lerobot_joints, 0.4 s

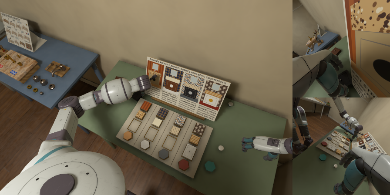R joints 94 80 -86 100 122 -70 -74, 567 -441 202, -1 -1 -100, 7 100 -1, 70, tips 22 12 153, 34 103 155, 9 103 154. L joints 66 44 -62 96 29 -109 117, 710 340 49, 0 0 -100, -21 -98 0, 65, tips 21 -15 153, 33 -101 155, 9 -102 155. Torso joints 520. Base. Camera 160 -197 1143, 41 35 -84, 49 -86 -13
{"right_j1.pos": 94.2, "right_j2.pos": 79.7, "right_j3.pos": -85.5, "right_j4.pos": 100.2, "right_j5.pos": 121.6, "right_j6.pos": -69.5, "right_j7.pos": -74.2, "right_grip.pos": 59, "right_thumb_x.pos": 21.6, "right_thumb_y.pos": 12.4, "right_thumb_z.pos": 152.9, "right_index_x.pos": 33.8, "right_index_y.pos": 103.3, "right_index_z.pos": 154.8, "right_middle_x.pos": 9.3, "right_middle_y.pos": 103.2, "right_middle_z.pos": 154.2, "left_j1.pos": 66.0, "left_j2.pos": 43.9, "left_j3.pos": -61.5, "left_j4.pos": 96.3, "left_j5.pos": 28.9, "left_j6.pos": -109.2, "left_j7.pos": 116.7, "left_grip.pos": 55, "left_thumb_x.pos": 20.9, "left_thumb_y.pos": -15.2, "left_thumb_z.pos": 153.3, "left_index_x.pos": 33.4, "left_index_y.pos": -100.6, "left_index_z.pos": 154.9, "left_middle_x.pos": 9.4, "left_middle_y.pos": -101.6, "left_middle_z.pos": 154.7, "t1.pos": 520.1, "forward.pos": 0.0, "left.pos": 0.0, "turn_left.pos": 0.0}

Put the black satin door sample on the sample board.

{"right_j1.pos": 94.2, "right_j2.pos": 79.8, "right_j3.pos": -85.5, "right_j4.pos": 100.2, "right_j5.pos": 121.6, "right_j6.pos": -69.6, "right_j7.pos": -74.2, "right_grip.pos": 60, "right_thumb_x.pos": 21.7, "right_thumb_y.pos": 12.4, "right_thumb_z.pos": 152.9, "right_index_x.pos": 33.7, "right_index_y.pos": 104.0, "right_index_z.pos": 154.7, "right_middle_x.pos": 9.3, "right_middle_y.pos": 103.0, "right_middle_z.pos": 154.1, "left_j1.pos": 64.8, "left_j2.pos": 43.2, "left_j3.pos": -61.7, "left_j4.pos": 94.6, "left_j5.pos": 28.3, "left_j6.pos": -107.6, "left_j7.pos": 116.7, "left_grip.pos": 55, "left_thumb_x.pos": 21.0, "left_thumb_y.pos": -14.6, "left_thumb_z.pos": 154.0, "left_index_x.pos": 33.4, "left_index_y.pos": -100.8, "left_index_z.pos": 154.9, "left_middle_x.pos": 9.3, "left_middle_y.pos": -101.7, "left_middle_z.pos": 154.7, "t1.pos": 519.9, "forward.pos": -0.2, "left.pos": 0.0, "turn_left.pos": 0.0}
